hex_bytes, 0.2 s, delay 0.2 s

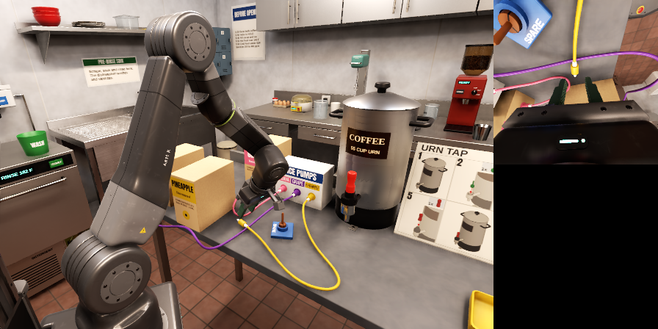R -19 479 774, -34 87 36, -73 0 -68, 36. Camera 1396, -1 38 93, 100 4 0

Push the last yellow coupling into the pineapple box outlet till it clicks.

84B7FB95481C824830ABC
